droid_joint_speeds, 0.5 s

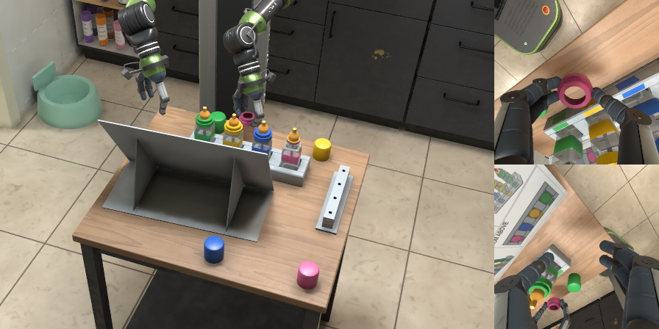R joints -2 1 91 27 -61 135, 522 -160 162, 0 0 -100, -76 -65 -1, 65, tips 0 -42 145, 12 41 147, -12 40 147. L joints -29 -4 81 -42 -63 -97, 442 95 73, 5 -2 -100, 79 61 2, 41, tips 0 28 145, 12 -29 146, -12 -30 147. Torso joints 844. Base. Camera 1981 179 1299, -74 -4 -68, -9 99 4

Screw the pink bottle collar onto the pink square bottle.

[0.00, 0.00, 0.00, 0.00, 0.00, 0.00, 0.48, 0.000, 0.000, 0.000, 0.000, 0.000, 0.000, 0.000, 0.000, 0.000, -0.02, 0.02, 0.21, 0.07, -0.64, 0.96, 0.79, 0.000, 0.000, 0.000, 0.000, 0.000, 0.000, 0.000, 0.000, 0.000, 0.000, 0.000, 0.000, 0.000]
